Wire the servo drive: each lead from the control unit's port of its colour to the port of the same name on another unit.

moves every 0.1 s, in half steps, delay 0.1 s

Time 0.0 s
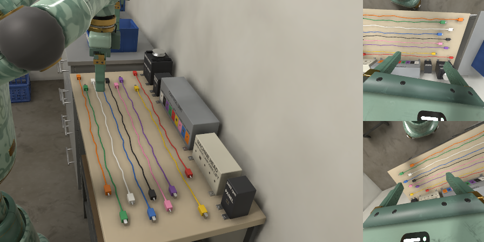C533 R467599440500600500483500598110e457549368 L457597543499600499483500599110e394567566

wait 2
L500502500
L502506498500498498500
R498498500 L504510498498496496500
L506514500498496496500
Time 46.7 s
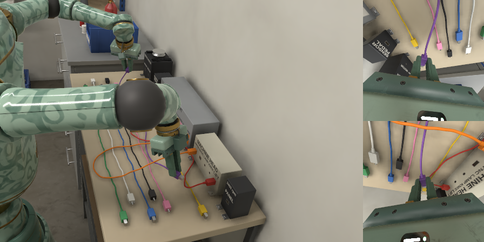C533 R522659427527595483554500584014e497574373 L466653569508595531403500526014e392594567

R511482519500464500500 L534492448500538500500
R513486521500464500500 L534494448500538500500
R513490521502464500500 L536498448500536500500
R515496521502464500500 L535500450500536500500
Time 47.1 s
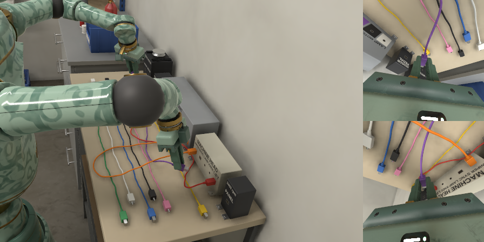C533 R525655431530595491529500596014e497572372 L474651559516595527414500552014e397593566

R517500521500466500500 L535504450500536500500
R517504521500466500500 L537506450498536500500
R515508521500464500500 L537510452498536500500
R517510519502464500500 L537514452500536500500
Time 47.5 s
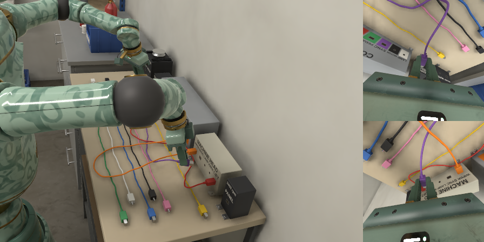C533 R528655436531595499503500600014e497573372 L482652548523595522431500573014e404594564

R515512517502464500500 L537520456500536500500
R515512513500466498500 L536524464500534500500
R513512511500470498500 L532526472500532498500
R513512509500478500500 L527528484500522498500
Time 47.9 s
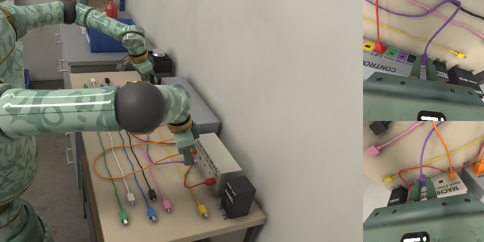C533 R532658440531595508476500597014e498576372 L490656539527595515453500588014e411596561

R512510507500484500500 L521526491500512500500
L510516497500506500500
R500502500
hold
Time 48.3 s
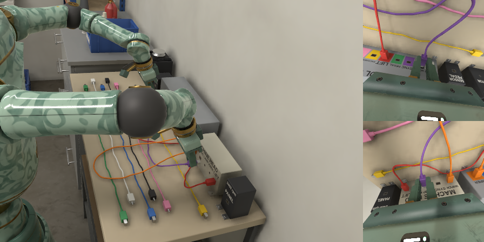C533 R535660441530595511464500593014e498578372 L495661536529595511464500593014e414599559

R500498500500500500500
R500498500 L500500500
hold
hold
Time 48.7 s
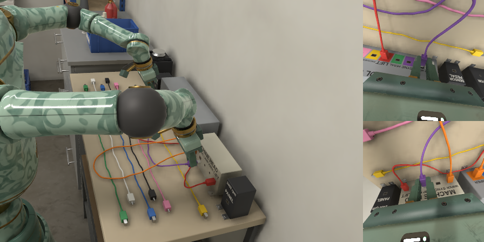C533 R535660441530595511464500593014e498578372 L495661537529595511464500593014e414599559

hold
R488504525 L508504472
R479510549 L516512447e531516480
R489520549 L523522453
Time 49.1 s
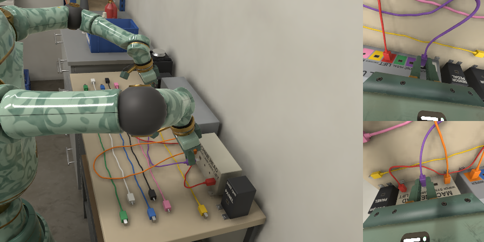C533 R533661445530595511464500593014e498578374 L496662533529595511464500593014e415599558

R504526536 L528528474
R513518521500498500500 L525518492
R517506511 L520506501
R518498507 L516498505
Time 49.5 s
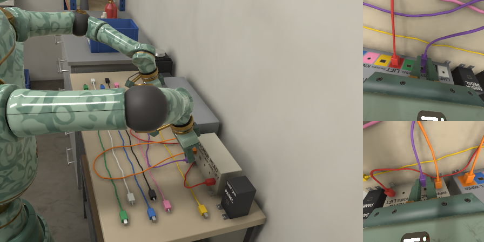C533 R534665452529595511463500593014e499582383 L502667528529595511464500593014e422603554

R514498505 L514498505
R508498503
hold
hold
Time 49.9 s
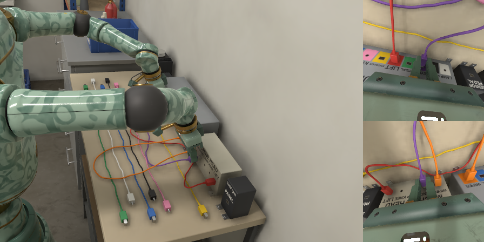C533 R536665453529595511463500593014e499583384 L504667529529595511464500593014e424603552

R516498505500500496500 L516500505500500496500
R527498510502500494500 L527500510
R533498512 L533498512500500496500
R535498512 L535498512
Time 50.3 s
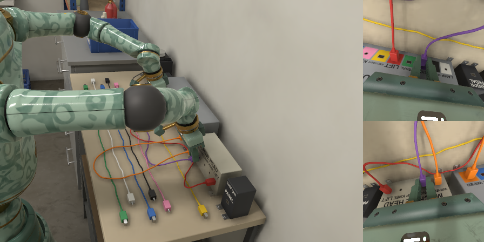C533 R538665453529595511464501593014e499584386 L506667530529595511463500593014e425603551

R535498512503500492500 L531500512503502490500
R525498510505500490500 L525500510505502488500
R516498507503500492500 L516500505503500492500
R508498503500500498500 L508500503500500496500
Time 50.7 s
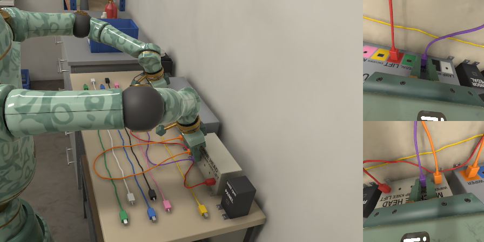C533 R539665454530595511464501593014e498585387 L507667530530595511464500593014e426603551

R506498502 L506500502500500498500
hold
hold
R502498500 L502498500
R498500498 L498498498
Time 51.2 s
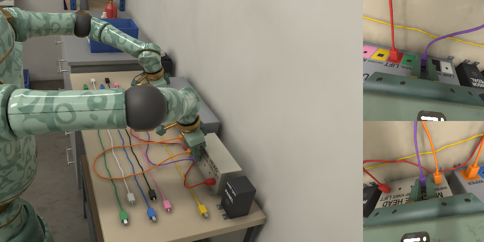C533 R539665454530595511464501593014e499584386 L507667530530595511464500593014e425603551

R496500498 L496498498
R496498498500500500500
L496498498500500500500
hold
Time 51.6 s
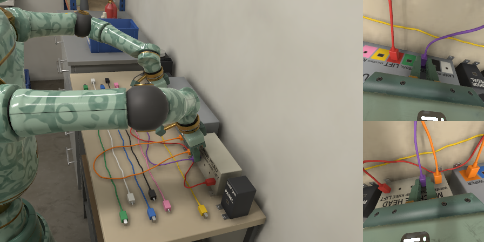C533 R539665454531595511464501593014e499584386 L507667530530595511464500593014e425603552

R496500498500500502511 L496498498500500500511
hold
hold
hold
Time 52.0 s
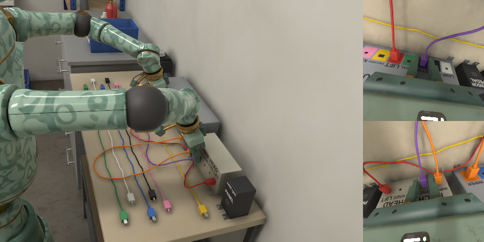C533 R538666453530595511464500593025e499584385 L506667530530595511464500593025e425603552

R500496500 L498496500
R494482498 L494482498
R490466493 L490470497500498500500
R488458475500506500500 L488474497500490500500
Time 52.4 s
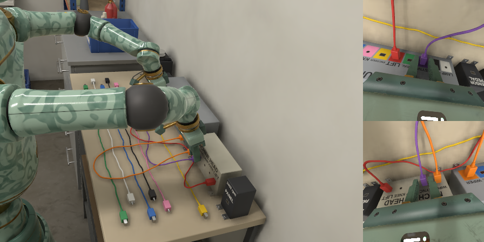C533 R538663453530595511464501593025e499583385 L505664529530595511464500593025e424602552

R491456455502516498500 L488486497500480500500
R498462440502526498500 L488492495500470498500
R505468430502534500500 L488492495500466498500
R511474427502536500500 L488492497500464498500
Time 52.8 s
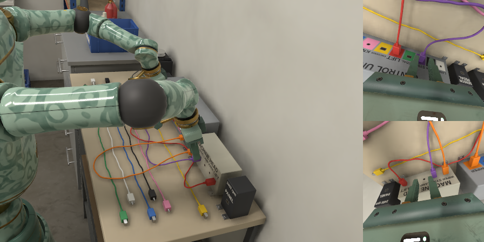C533 R537655443532594508478499597025e498576377 L503661529529594517448501586025e424600553

R513478425502536498507 L488492499500464500507
R515482425502538498500 L488492499502464500500
R517484425504538498500 L488490497502464498500
R519488425504536500500 L490490497500464498500
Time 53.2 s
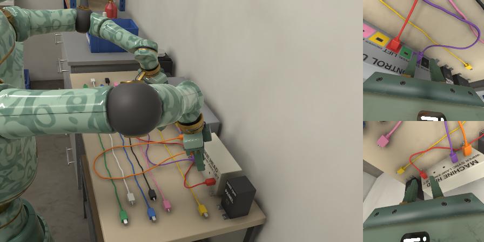C533 R540650427534594501505497600032e496572365 L501660529524594525427500568032e426599551

R521490423502536500500 L490490497500464498500
R521492423502536498500 L490490499500464498500
R521494425502536498500e489514453 L490488497500466498500
R521494425502536498500e491518459 L492486497502466498500
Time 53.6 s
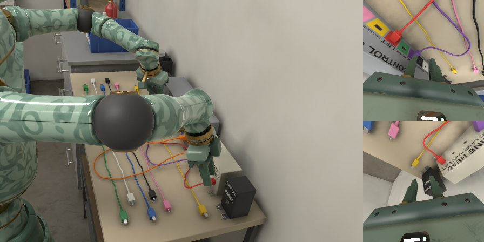C533 R545648410534594494532494595032e493572355 L499658528518594530411502546032e428597550

R523496425502538498500 L492488497502464500500e517482485
R523498425502538498500 L492488497500464500500
R523500425502536498500 L494486500500464498500
R523502425502536498500 L494486500500464498500e515480485
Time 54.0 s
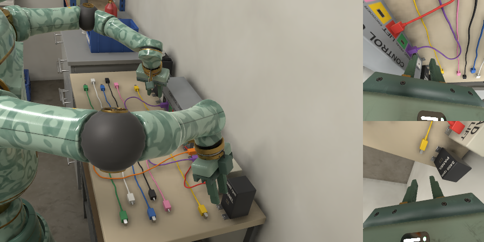C533 R550648394533594487557491582032e491575347 L497655528509593535402502521032e431594547

R523502427502536498500e492522473 L494488498500466498500e515478485
R521504431502534498500e492526475 L496488498500468498500e513488487
R520508437502530498500 L496490498500470500500
R517510449502522498500 L498488500500476500500
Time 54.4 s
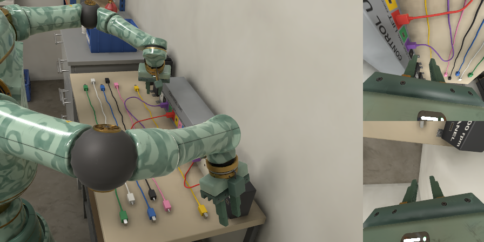C533 R555649379529594481576489564032e489578341 L496653528501593537400503496032e434591544

R511510461500516498500 L498492498502482500500
R503506478500508500500
L498498500500498498500
R500498500
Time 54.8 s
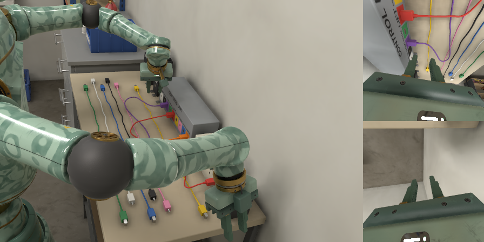C533 R557651372527594479582489556032e488580339 L496651527497593537401503485032e436590542

L498498500500500500500
hold
B500501500
B500507500
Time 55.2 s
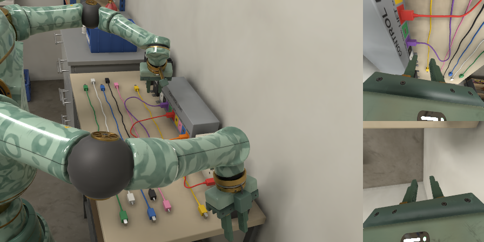C533 R557651372527594479582489556032e488580339 L496651527497593537401503484032e436590542

B500518500
B500531500
B500543500
L498500506 B500551500
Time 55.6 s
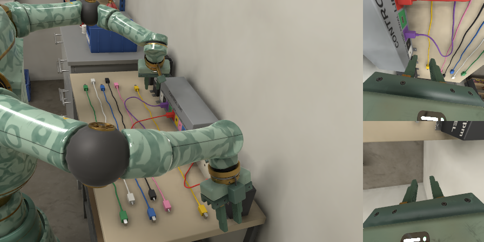C533 R554651380527594479582488556032e486580345 L493651536497593537401503484032e433590549

B500555500
B500557500
B500556500
B500551500
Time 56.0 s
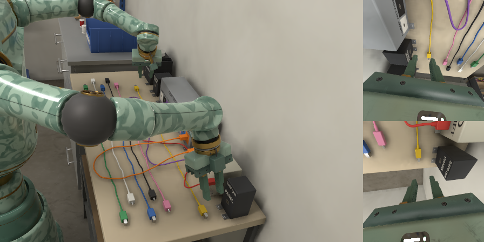C533 R545651403527594479582489556032e477580367 L484651559497593537401503484032e425590571

B500542500
B500532500
B500519500
hold
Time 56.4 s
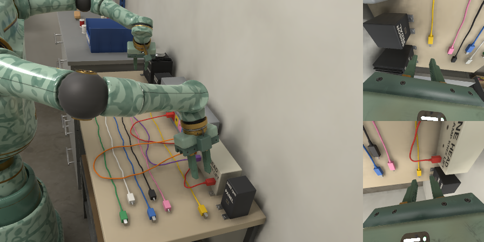C533 R539651419527594479582489556032e470580385 L478651575497593537401503484032e418590588

hold
R506510476502506500500 L495512492500494500500 B500500500
R515520461502514500500 L490530493500486500500
R529538452502522498500 L496548496500478498500e513522485
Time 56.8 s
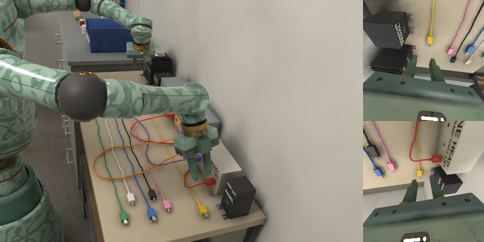C533 R539652418527594479583488555032e470581386 L477652575497593537402503483032e418591590

R540554449502526498500 L508558495502474498500e520526475
R533558458502522498500 L511550493502478500500
R517546479500514498500 L504536496500486500500
R504522494 L498516500500492498500
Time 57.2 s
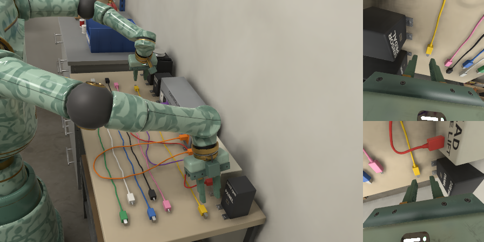C533 R547664407523594476591487539032e472588389 L478664574490592537406504465032e421596586

R498504500500502500500
L500498500
hold
hold
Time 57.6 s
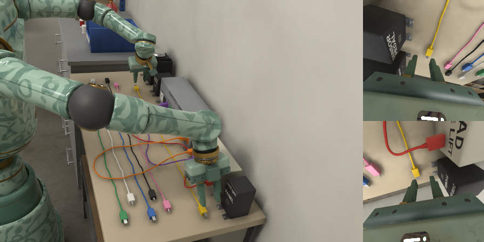C533 R547665407523594476592487537032e473590391 L478666574490592537407504463032e421598585

hold
R496508502 L496508506
R494516504 L495518510498500500500
R496520504 L497524508
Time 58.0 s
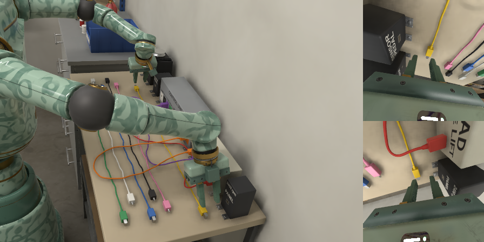C533 R547667407523594476592487537032e473590391 L478667575490593537407504463032e421598585

R498518502 L498524502
R498518500 L498522500
R498514498 L498516500
R492508497 L492510497
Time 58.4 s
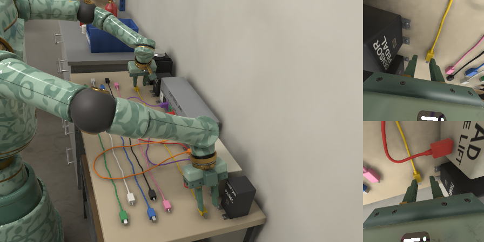C533 R547671408523594476592487537032e473592391 L478672575490593536407504463032e421602585

R486506495 L486506495
R486510495 L486508495
R488512495 L488512495
R492514497 L492514497
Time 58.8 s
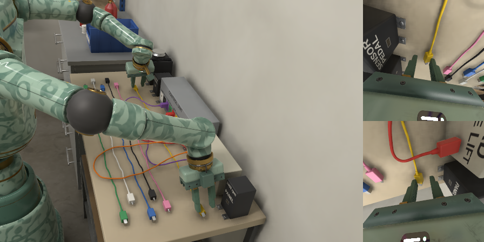C533 R544671407523594476592487537032e472592390 L475672574490593536407504463032e420602586

R496512498498500502492 L496512498500502500492
R492506501493500512500 L495504492498500504500
R484500505491500521500 L491500485498500506500
R487500507493500518500 L495500490498500506500
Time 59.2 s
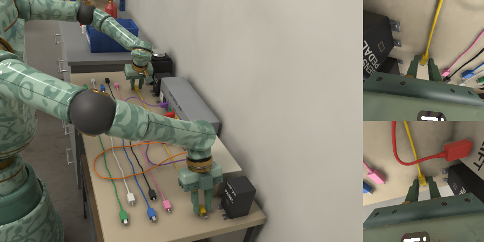C533 R542673407517595473592494538024e473593391 L474674573488593535407502463025e420603586

L498500496
hold
R498498498500500500476 L498498498500500500476
hold
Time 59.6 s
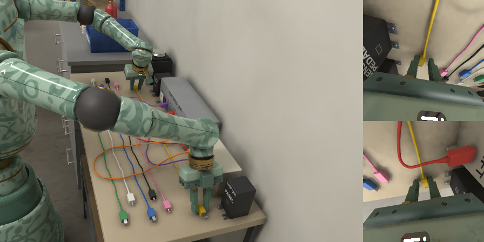C533 R541674408512595470593500537023e475593395 L474675572486593534407500464025e421603585

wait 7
L500502502
hold
hold
R496476504 L500484502500504498500
R491454509500496500500 L498466504500510498500
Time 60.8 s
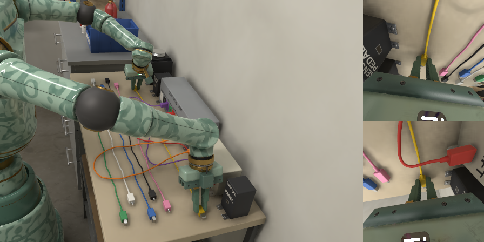C533 R541674408512595470593500538014e475593395 L474675572486593534407499464014e421603585

R485442521502482500500 L495456508500520500500
R480444533500470500500 L495456512500530502500
R477448547500466502500 L495458516500534502500
R474456556500464502500 L493460520500536500500
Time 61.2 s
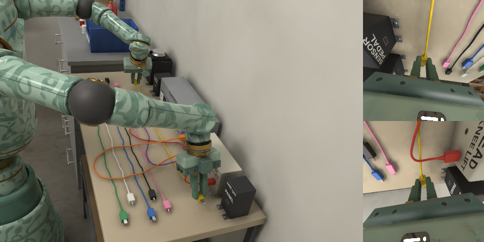C533 R539663412516595472587499549014e473586390 L473667573492593536403500478014e418597589

R472462564500462500500 L490462525500536500500
R471470566500462500500 L488464529502536500500
R471476568502464502500 L488470531502536500500
R473480570502464502500 L488474533500536500500e458488535
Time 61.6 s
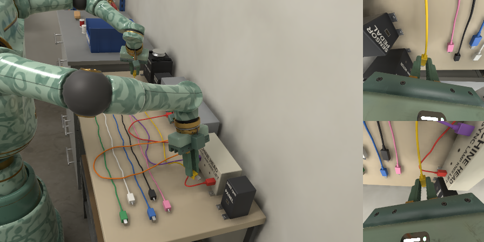C533 R533655425523595477570500571014e471580389 L472658579502593537400500505014e412590596

R473482572500464500500 L485476537500536500500e451492537
R471486572500462500500 L483482539500536500500
R471490572502462500500 L485486541500536502500
R473492572502464500500 L485488541502536502500
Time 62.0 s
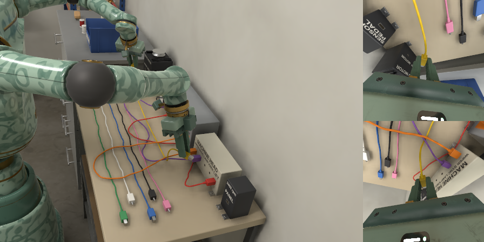C533 R527651441528595484548500588014e472577392 L469654586512593535405500532014e402588603

R473494572502464500500 L485492541502536500500
R473498574500464500500 L485496541500536500500
R473500574500462500500 L485498543500536500500
R473502574500462502500 L485502543500536500500
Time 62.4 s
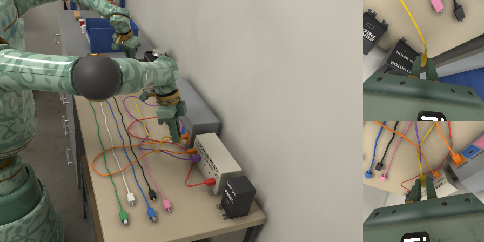C533 R521650456531595493522500597014e474576398 L466652595521593531418500557014e391587609

R475506574502464502500 L487506541500536500500
R477508575502464500500 L489510541500536500500
R479512575502462500500 L493514540500536500500
R481516573500462500500 L495518538500536500500
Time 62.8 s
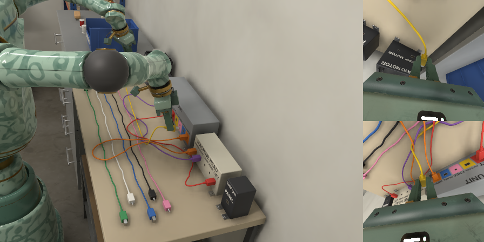C533 R516651473532595502494500600014e477576406 L463654604528593523436500577014e380589613

R485522567500466500500 L498522534502534500500
R492526562502470500500 L502524528502530500500
R499528546502478500500 L509524519500522500500
R506528528502488500500 L511522511500514500500
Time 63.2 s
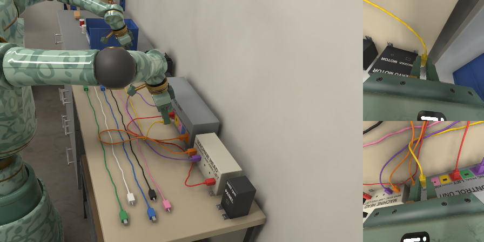C533 R513656488530595510469500595014e479579416 L463658611533593516458500591014e376591614

R505518512 L506514504
hold
R498498498500500498500
hold
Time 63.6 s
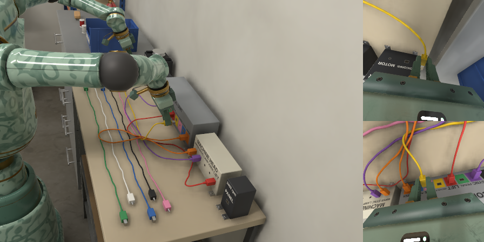C533 R514660492529595512464499593014e480582420 L464662613534593514464500593014e377593614

hold
hold
hold
R495500520 L507500478500502500500
R487504537 L515502459
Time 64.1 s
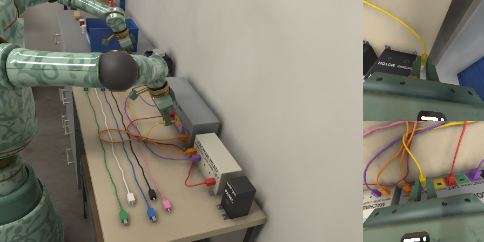C533 R513660492530595512464500593014e480582420 L464662613534593514463500593014e376593614

R487512543 L517508455
R491516541500500500500 L517514459
R500520532 L520520471
R510520523 L523522486498500498500
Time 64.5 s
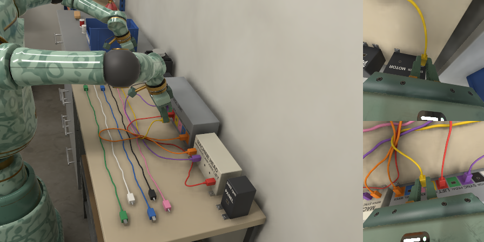C533 R511663500529595511464500593014e481584428 L468663604534593513464500593014e382593613

R517514513 L522512499
R519504509 L520502505
R516498507 L516498505
R514498505 L514498505
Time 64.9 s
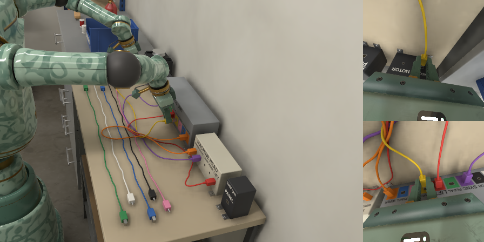C533 R515666504529595512464500593014e480587432 L473667603535593513464501593014e386595611

hold
L504498500
hold
hold
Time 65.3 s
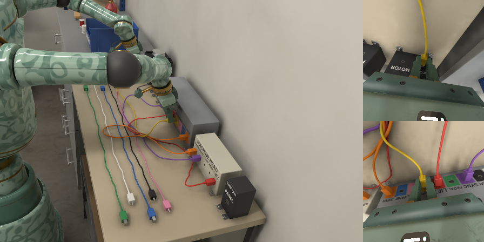C533 R516666505529595511464500593014e480588433 L474667604534593513464501593014e388595611

R516498505500500498500 L514498505502500498500
R529498510502500496500 L527498510502500496500
R533498512 L533498510
R537498513502500494500 L533498510502502494500
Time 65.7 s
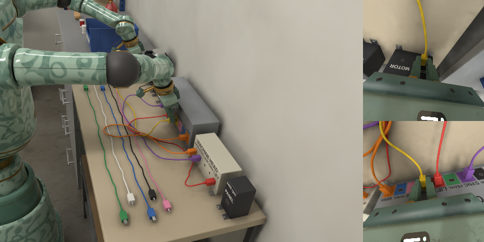C533 R518666505529595512464500593014e480589435 L476667605534593513464500593014e390596610

R531498510503500492500 L531498510503502490500
R527498510505500488500 L526498508505502488500
R520498505503500492500 L516498503502502494500
R510498503502498498500 L506496500500500498500
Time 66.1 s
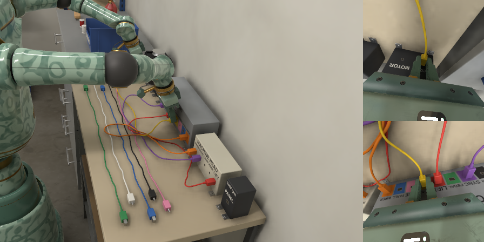C533 R518666506530595511464500593014e480589436 L477667605535592514464500593014e391596609

R508498501 L504496498500500498500
hold
hold
R504498500500500498500 L502498500
R498498500 L498500498
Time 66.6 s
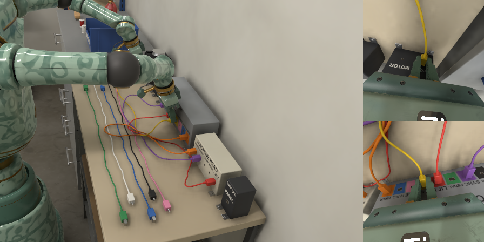C533 R518666506529595512464500593014e480589435 L477667605535593514464500593014e390596610

R496498498 L496500498500500500500
hold
hold
R496498498500500502511 L496500498500500500511
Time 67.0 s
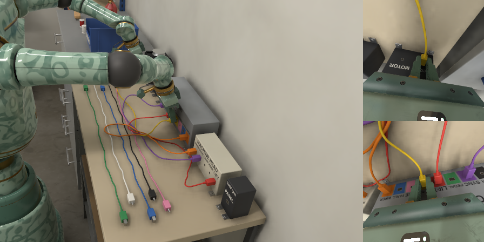C533 R518666506530595512464500593014e480588435 L477667605536592514464500593014e389596610

hold
hold
hold
R500496500 L500496500
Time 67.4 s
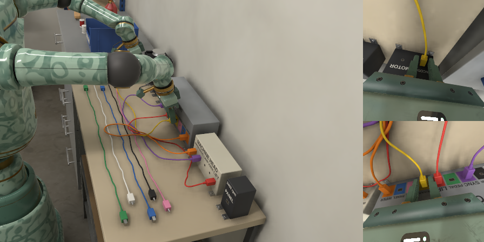C533 R518666505529595512464500593025e480588435 L476667605536592514464500593025e389596610

R496482498 L496482500
R488466493 L488466495
R480460473500506500500 L477460488500492500500
R473462452500512500500 L467464482498484500500
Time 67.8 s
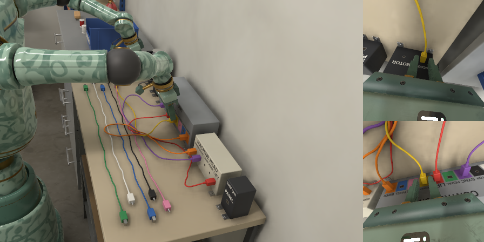C533 R516661504530595512464500593025e480586433 L475662604535592514463500593025e388594611

R472466434500522500500 L463468477498474500500
R473470422500532500500 L462472473498468502500
R476476416500536502500 L460476471498466502500
R478482414498536502507 L460478471498464502507
